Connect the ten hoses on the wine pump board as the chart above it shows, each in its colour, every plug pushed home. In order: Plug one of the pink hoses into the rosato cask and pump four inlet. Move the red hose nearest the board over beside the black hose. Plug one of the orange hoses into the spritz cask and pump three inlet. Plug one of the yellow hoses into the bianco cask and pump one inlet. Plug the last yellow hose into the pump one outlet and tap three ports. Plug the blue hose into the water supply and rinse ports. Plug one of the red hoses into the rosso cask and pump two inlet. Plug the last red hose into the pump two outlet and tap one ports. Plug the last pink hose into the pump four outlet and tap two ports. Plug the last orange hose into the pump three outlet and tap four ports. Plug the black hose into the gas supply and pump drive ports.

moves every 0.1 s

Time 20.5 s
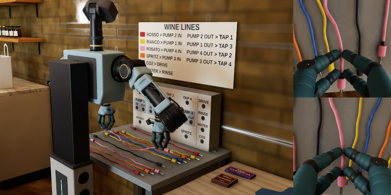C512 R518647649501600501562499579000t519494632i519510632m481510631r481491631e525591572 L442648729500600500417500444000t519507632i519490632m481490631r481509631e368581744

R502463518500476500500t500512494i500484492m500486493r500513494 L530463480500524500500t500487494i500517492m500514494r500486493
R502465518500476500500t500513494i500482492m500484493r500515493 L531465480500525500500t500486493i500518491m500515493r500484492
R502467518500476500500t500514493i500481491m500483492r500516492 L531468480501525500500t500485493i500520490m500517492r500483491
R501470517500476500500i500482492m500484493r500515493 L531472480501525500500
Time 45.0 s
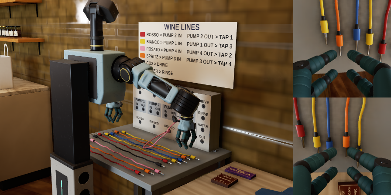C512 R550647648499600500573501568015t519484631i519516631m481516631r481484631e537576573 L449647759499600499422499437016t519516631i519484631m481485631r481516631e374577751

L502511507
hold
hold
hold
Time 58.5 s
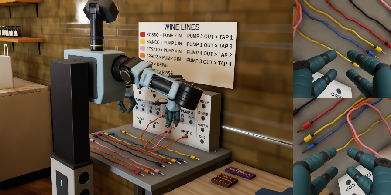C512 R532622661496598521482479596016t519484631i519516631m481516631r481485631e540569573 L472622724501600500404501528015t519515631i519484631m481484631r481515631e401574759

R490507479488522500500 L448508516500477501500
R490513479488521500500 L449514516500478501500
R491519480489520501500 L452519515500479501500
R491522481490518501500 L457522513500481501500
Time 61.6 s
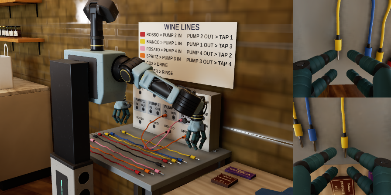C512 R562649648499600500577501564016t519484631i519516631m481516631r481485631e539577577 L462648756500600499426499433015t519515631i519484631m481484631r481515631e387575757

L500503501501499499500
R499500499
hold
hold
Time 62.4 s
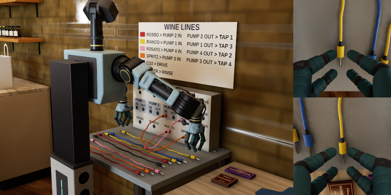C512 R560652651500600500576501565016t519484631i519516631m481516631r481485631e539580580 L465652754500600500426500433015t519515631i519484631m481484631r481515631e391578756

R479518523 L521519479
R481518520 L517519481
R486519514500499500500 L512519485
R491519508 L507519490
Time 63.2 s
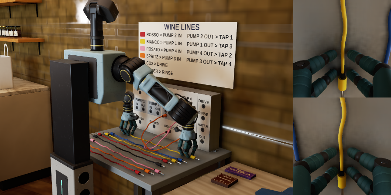C512 R553663659500600500574500568016t519484631i519516631m481516631r481485631e536589587 L473663746500600500425500434015t519515631i519484631m481484631r481515631e400586753

L498501499
Rt500505500i500495500m500495500r500505500 Lt500495500i500505500m500505500r500495500
hold
Ri500495500m500495500r500505500 Lt500495500i500505500m500505500r500495500
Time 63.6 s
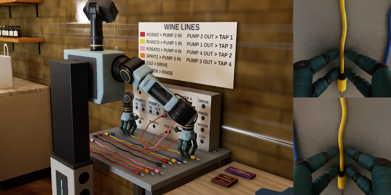C512 R553663659500600500574500568009t519487631i519513631m481513631r481487631e536589587 L472663746500600500425500434009t519512631i519487631m481487631r481513631e399586753

Rt500505500i500495500m500495500r500505500 Lt500495500i500505500m500505500r500495500
Ri500495500m500495500r500505500 Lt500495500i500505500m500505500r500495500
Rt500505500i500495500m500497500r500501500 Lt500495500i500505500m500501500r500499500
Rt500505500i500494500m500500499 Lt500494499i500506499r500500499
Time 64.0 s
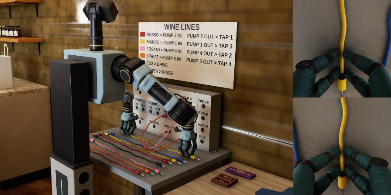C512 R553663659500600500574500568003t519491632i519509632m481511632r481490632e536589587 L472663746500600500425500434003t519508632i519490632m481489632r481510632e399586753

Rt500506499i500493499r500500499 Lt500493499i500507499m500500499r500500499
Ri500495499 Lt500496499i500506499
Rt500506497i500491496m500491497r500508497 Lt500494497i500509496m500509497r500492497
Rt500510495i500485493m500485495r500514495 Lt500489494i500516492m500515494r500485494
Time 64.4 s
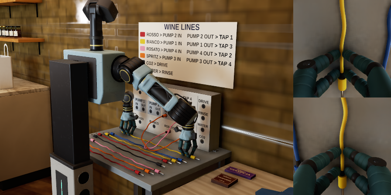C512 R553663659500600501574500568002t519491632i519509632m481511631r481490631e536589587 L472663746501600500425500434002t519508633i519490633m481489631r481510631e399585753

Rt500513493i500480490m500481492r500518492 Lt500486493i500520490m500519492r500481492
Ri500481490 Lr500482492
hold
hold
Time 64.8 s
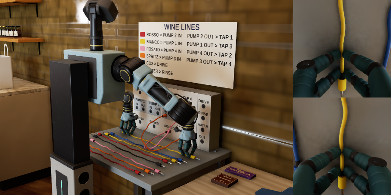C512 R553663659500600500574500568001t519491632i519508632m481509631r481490631e536589587 L472663746500600500425500434001t519508632i519491632m481490631r481510631e399585753

R499494499 L500495499
R498486499 L499487499
R494476495t500512495i500484492m500485493r500515493 L495476494
R487470489499500501500t500508497i500489495m500490496r500511496 L487470488500500501500t500489495i500515493m500513494r500487494e489486507
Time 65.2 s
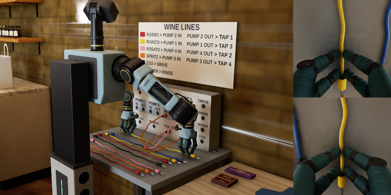C512 R552660659500600500574500568001t519491632i519508632m481509631r481490631e537588586 L472660746500600500425500434001t519508632i519491632m481490632r481510631e398584754

R474470477498500503500m500491496r500510496 L475470476499500502500t500490496i500513494m500511495r500489495
R462473467497500504500t500509496i500487494m500489495r500511495 L463474466498499503500t500489495i500515493m500513494r500487494
R454477459496500505500t500510495i500486493m500487494r500513494 L454478458497499503500t500488494i500516492m500515493r500485493
R451479456495500506500t500511495i500484492m500486493r500515493 L451480455496499504500t500487494i500518491m500516492r500484492
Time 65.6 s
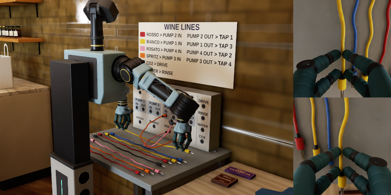C512 R544651652498600499574503567001t519491632i519509632m481510631r481490631e537580576 L464651738499600499425499433001t519508632i519490632m481490632r481510631e391580755

R449479456495499506500t500512495i500483492m500484493r500516493 L451479454496500504500t500486493i500520490m500518491r500482491
R449478461495497506500t500513494i500481491m500483492r500518492 L454479456496502504500
R452476480496492504500 L467477466498508503500r500482492
R457475501497486502500 L482476478499515502500
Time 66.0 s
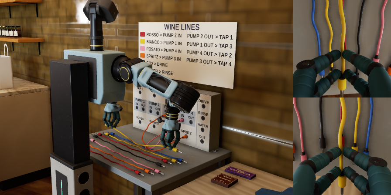C512 R526643638492599493571510569001t519492632i519509632m481510631r481491631e536569568 L448643722495600496424494435001t519507632i519490632m481490631r481510631e381575754

R466476522498482501500e504531524 L499476492500520501500
R474478534499480500500 L510478501500523500500
R479479540501479499500 L515480507501524499500
R480480541502479498500 L516481509501524499500
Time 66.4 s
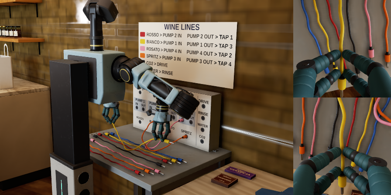C512 R516636646494599490555511583001t519492632i519508632m481510631r481491631e537580577 L449636721494600498411494455001t519507632i519491632m481490632r481509631e384574756

R479482542502478498500t499510496i500486494m500487494r500512494e507529554 L515482510501524498500
R478484542502478498500t499507497i500490496m500491496r500508496e511517558 L513482511501524498500
R478486544503478498500e514505561 L511483512500524498500
R479488544503477498500t500508497i500489495m500490496r500509496e514497560 L508485515500524498500
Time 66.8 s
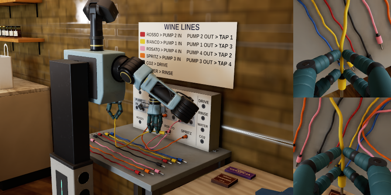C512 R510630661499600492533508594001t519491632i519509632m481510631r481490631e540588596 L454630725496600500402496481001t519507632i519491632m481490632r481509631e387573757

R479490545504477499500t500509496i500487494m500489495r500511495e513490560 L506486516501523499500
R478492545504477499500t500510496i500486494m500487495r500513495e511485558 L503487517501523499500
R478495545504477499500t500511495i500484492m500486493r500515493e506484556 L501489518501522499500
R478497544505477499500t500512495i500483492m500484493r500516493e499489551 L499490519501522499500
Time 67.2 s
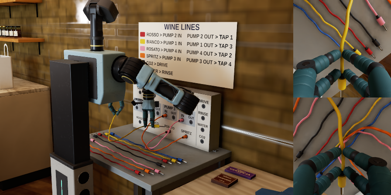C512 R503628676502600496507504600001t519492632i519509632m481510631r481491631e544584616 L456626731498600501400498508001t519507632i519491632m481490632r481509631e386570758

R478498544505476500500t500513494i500481491m500482492r500517492 L498491520501522499500
R478499544505476500500 L498491519501522499500
R479499545505476500500 L498491520501522499500
R479499545505477500500 L498491520501522499500
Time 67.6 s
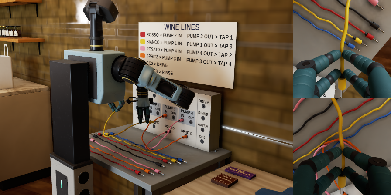C512 R496627691504600501480500598001t519492632i519508632m481509631r481490631e541583631 L455623738499600503406499533001t519507632i519491632m481490632r481510631e383566758

R479499545506477501500 L497491521501522499500
R480499545506477502500 L498491521501522499500
R481501545506477502500 L499491521501521499500
R483504546505477502500 L501493523501521499500
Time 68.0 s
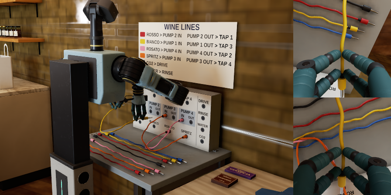C512 R489628706502600506455495589000t519492632i519508632m481509631r481490632e535581643 L455620745501600503417499555001t519507632i519491632m481490632r481510631e379562758

R488512549505478502500 L504497525501520499500
R494522549504479502500 L509501528500519499500
R504533544504485502500r500518491 L515508527500514500500
R513542536503490502500 L519513525e517508505
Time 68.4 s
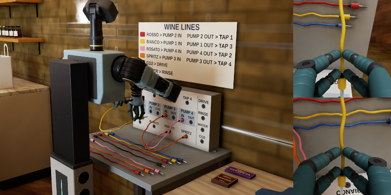C512 R486634723498600509435492575000t519492632i519508632m481509631r481490632e528580653 L457620755503600502431500572001t519507632i519491632m481490632r481510631e379562758

R519546528502496502500 L522518522501504500500e522508506
R522546523 L523520520e522510505
R520538519501500501500 L521519517
R517528515 L517517514
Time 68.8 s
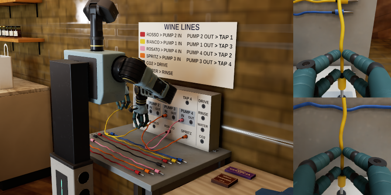C512 R492648732496599510432490573000t519492632i519508632m481509631r481490632e522583656 L464627762502600502433500575001t519507632i519491632m481490632r481509631e387565760

R510516509 L510512508
L505506503
hold
R501500498t499510495i500486493m500488494r500513494 Lt500490495i500515493m500513494r500487494
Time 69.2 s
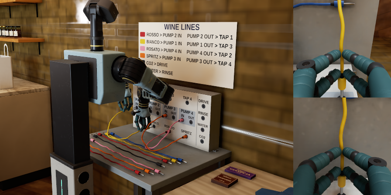C512 R494652735496599510432490573000t519492632i519508632m481509631r481490632e520584657 L467630765503600503433500575001t519507632i519491632m481490632r481509631e389567760

Rt499507497i500490496m500492496r500509496 Lt500492497i500510496m500509496r500491496
hold
hold
hold
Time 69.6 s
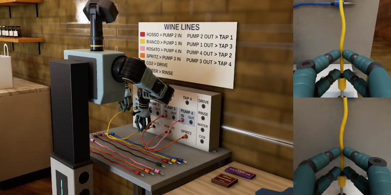C512 R495652735496599510432490573001t519491632i519508632m481509631r481490632e520584657 L467630765503600503433500574001t519507632i519490632m481490632r481510631e389567760

hold
R501499498
hold
hold
R500500498
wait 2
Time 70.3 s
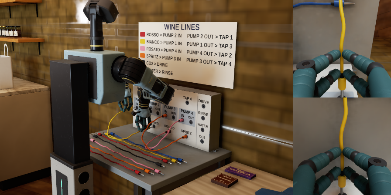C512 R495653735496599510432489573001t519491632i519508632m481509631r481490632e520584657 L467630765503600503433500574001t519507632i519490632m481490632r481510631e389567760

hold
R502498501500499500500 L503497501499500501500
R504497503 L506496503498500501500
R506498505 L509497505
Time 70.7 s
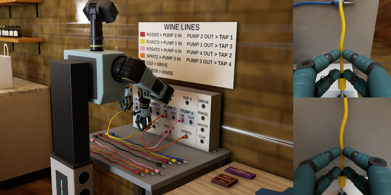C512 R496652736496599510432490572001t519491632i519508632m481509631r481490632e520584657 L468629765502600502433500575001t519507632i519490632m481490632r481510631e390567760

R507500506m500492497 L509500505
R507500506 L508500506
R507500505501500499500 L507499506
R505499503
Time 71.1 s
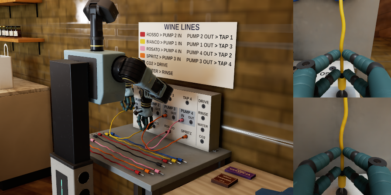C512 R498652738496599510432490572001t519491632i519508632m481509631r481490632e519583659 L471630768502600501433501574001t519507632i519490632m481490632r481510631e393568761

L503499501
hold
hold
hold
R505500503 L505500503
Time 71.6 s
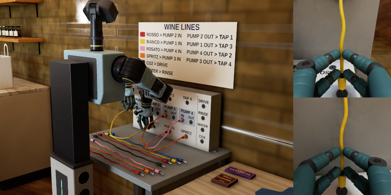C512 R499652738496599511432490572001t519491632i519508632m481509631r481490632e518583659 L471630768502600501433500574001t519507632i519490632m481490632r481510631e394568761

R509501507 L509501507
R513502511 L514502511
R516502513500500500500t500508497i500488495m500490496r500511496 L516502513t500491496i500513494m500511495r500490495
R517502514t500509496i500487494m500488495r500512495 L517502514t500490496i500514494m500513495r500488495
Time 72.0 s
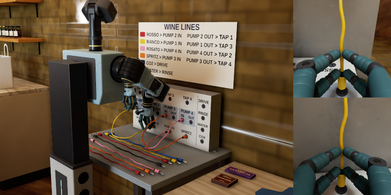C512 R500653740496599510431490572001t519491632i519508632m481509631r481490632e515582661 L473630770501600501433500574001t519507632i519490632m481490632r481510631e398569761

R518502514t500511495i500485493m500487494r500514493 L517501514t499489495i500516493m500514494r500486494
R518502514i500484492m500485493r500516493 Lt499488494i500518492m500516493r500485493
Rt499513494i500482491m500484492r500518492 L514503512t500487494i500519491m500517492r500483492
Rm500483492 L510502508i500520490m500518491r500482491
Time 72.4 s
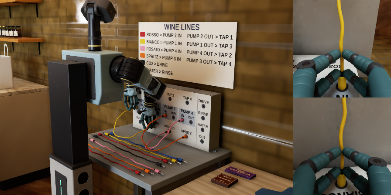C512 R503652743496599510431490572000t519492632i519508632m481509631r481490631e512580664 L476630772501600501433500574000t519507632i519490632m481490631r481510631e401570761

Rr500518491
hold
hold
hold
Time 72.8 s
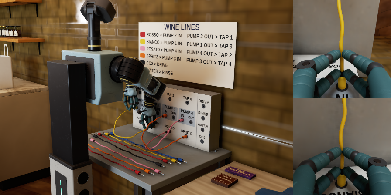C512 R503652743496599510431490572000t519492632i519508632m481509631r481490631e512580664 L476630772501600501433500575000t519507632i519490632m481490631r481510631e401570761

R506502503t500511495i500484492m500486493r500516493 L506501504t499489494i500517491m500516492r500484492
R502501501t500504497i500493496m500494497r500508496 L503500501t500497497i500508495m500508496r500493496
R500499498500500500500t500496499i500504499m500503500r500498499 L500498499500500500500t500505499i500498498m500498499r500502499
R497495495t499493499i500507499m500507500r500495499 L497495496t500508500i500494500m500494500r500506500
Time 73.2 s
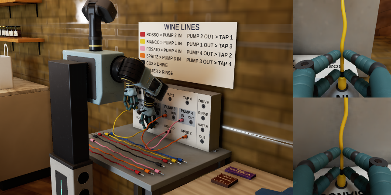C512 R503652742496599510431490572003t519490631i519509631m481510631r481489631e514581663 L476630772502600501433500575003t519509631i519490630m481489631r481511631e400570761

R493485489t499493500i500508500m500507500r500495500 L491485491t499508500i500493500m500494500r500506500
R486474481499500500500t500496500m500506500r500495500 L484475484i500495501m500494500r500506501
R478464471498500501500i500503500m500502500r500498500 L474467475500499500500t500502500m500497500r500502500
R476460462497502501500 L469466469499497501500m500499500
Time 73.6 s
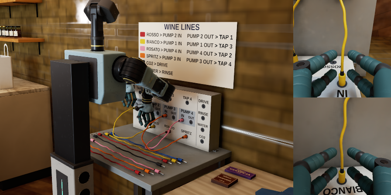C512 R498644737496599509432490572015t519484631i519516631m481516631r481484631e521581659 L471622768502600501433500574016t519516631i519484631m481483631r481516631e394567761

R484462454496506501500 L470476468498493502500m500501500
R495464448496511501500 L475486471498489502500t500499500
R507467443496515501500e534498464 L480497474499485501500
R514469441497518500500e534497459 L483503475499483501500
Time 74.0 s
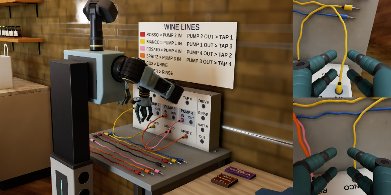C512 R496634723496600507439492579016t519484631i519516631m481516631r481484631e531581649 L463618759501600500426500567015t519516631i519484631m481484631r481516631e386564760

R518472439497519500500e532496456 L484506475499481501500
R519475438497520500500 L484507476499481501500
R522478437497520500500 L485506476500480500500
R524482437497521499500 L485506477500480500500
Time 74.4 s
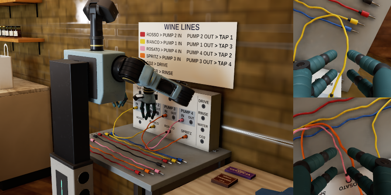C512 R503624701498600507460493591016t519484631i519516631m481516631r481484631e541580633 L457620751501600500412500547015t519515631i519484631m481484631r481516631e381563759

R526487437496521499500 L486504477500479500500
R528492436496522500500 L486503477499479501500
R529496436496522500500 L486501477499479500500
R530499437497522500500 L486501477499479500500
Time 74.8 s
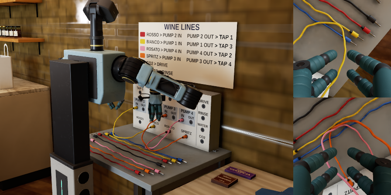C512 R512622680499600504484496599016t519484631i519516631m481516631r481484631e547579613 L453622744501600500403501524015t519515631i519484631m481484631r481516631e378562757

R529503439497521500500 L486503478500479500500
R528508440497520500500 L486507478500480501500
R526514443497519500500 L486513480500481501500
R524518446497518500500 L487518481500482500500
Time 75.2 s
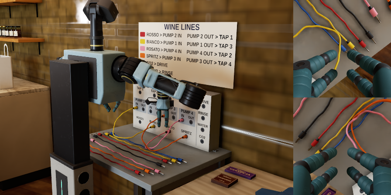C512 R522625661500600502506498600016t519484631i519516631m481516631r481484631e547573590 L448624737500600500400500501015t519515631i519484631m481484631r481516631e375562756

R521519452498516500500 L489520484500484500500
R517518460498514500500 L490518486499487500500
R511512474 L494512491499492500500
hold
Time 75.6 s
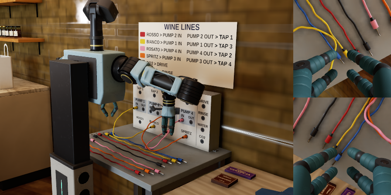C512 R527630649500600501521500598016t519484631i519516631m481516631r481484631e543565575 L445630733500600500401500487015t519515631i519484631m481484631r481516631e373563755

hold
hold
R500500499
L499500499
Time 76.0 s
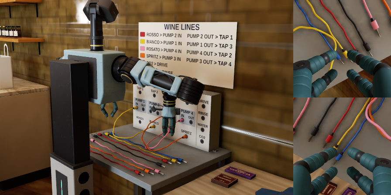C512 R528630649500600500521500598016t519484631i519516631m481516631r481484631e542565574 L446630733500600499401500487015t519515631i519484631m481484631r481516631e373563755

R500501497500502500500 L497502502500497501500
R501505496500506500500 L495507507500493502500
R503509494500510500500 L493512513499488503500
R505512492500513500500 L491517518498484503500
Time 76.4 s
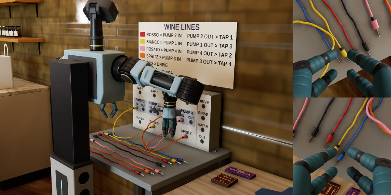C512 R528632648500600500526500597016t519484631i519516631m481516631r481484631e542564574 L444632735498600499402498481015t519515631i519484631m481484631r481516631e373563755

R506513490500514500500 L490518521497481503500
R507513489500516499500 L488518523498479503500
R507513488500517499500 L486516522499479502500
R508512487500518500500 L484513522500479501500
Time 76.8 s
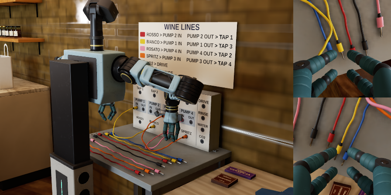C512 R531637644500600500545500589016t519484631i519516631m481516631r481484631e541563571 L440639743495600495410494457015t519515631i519484631m481484631r481516631e370562754

R509511487500519500500 L483509520502480499500
R509510486500520500500 L481505518503480498500
R510512486500521499500 L484506513505482497500
R510516485500521499500 L488510507505485497500
